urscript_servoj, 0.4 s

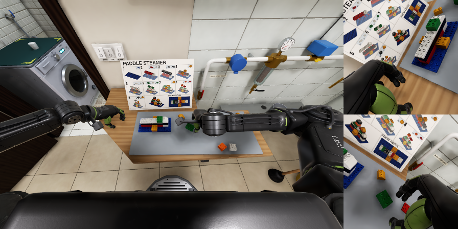R joints 70 43 -92 135 31 -93 96, 384 -115 118, 1 1 -100, 100 -6 1, 42, tips 15 18 124, 23 75 125, 6 75 125, -10 41 65, -21 40 59. L joints 57 79 -77 121 63 -41 17, 414 283 101, 1 1 -100, -85 53 0, 41, tips 15 -19 124, 23 -75 125, 7 -75 125, -10 -40 66, -21 -39 60. Torso joints 429. Base. Head 0 54. Camera 95 1 608, 59 0 -81, 0 -100 0
servoj([1.2218, 0.7470, -1.6079, 2.3625, 0.5385, -1.6241, 1.6710]) # right
rq_move(144) # right
set_thumb([0.015, 0.018, 0.124]) # right
set_index([0.023, 0.075, 0.125]) # right
set_middle([0.006, 0.075, 0.125]) # right
set_ring([-0.010, 0.041, 0.065]) # right
set_little([-0.021, 0.040, 0.059]) # right
servoj([1.0024, 1.3828, -1.3455, 2.1174, 1.0997, -0.7144, 0.3029]) # left
rq_move(146) # left
set_thumb([0.015, -0.019, 0.124]) # left
set_index([0.023, -0.075, 0.125]) # left
set_middle([0.007, -0.075, 0.125]) # left
set_ring([-0.010, -0.040, 0.066]) # left
set_little([-0.021, -0.039, 0.060]) # left
set_torso([0.429])
set_base([0.000, 0.000, 0.0000])
set_head([-0.0005, 0.9413])

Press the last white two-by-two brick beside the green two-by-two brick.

servoj([1.1849, 1.1175, -1.6162, 2.4812, 0.4996, -1.4446, 1.5766]) # right
set_ring([-0.010, 0.040, 0.066]) # right
set_little([-0.021, 0.040, 0.060]) # right
servoj([1.0017, 1.3811, -1.3461, 2.1153, 1.0995, -0.7142, 0.3020]) # left
rq_move(147) # left
set_index([0.024, -0.075, 0.125]) # left
set_middle([0.006, -0.075, 0.125]) # left
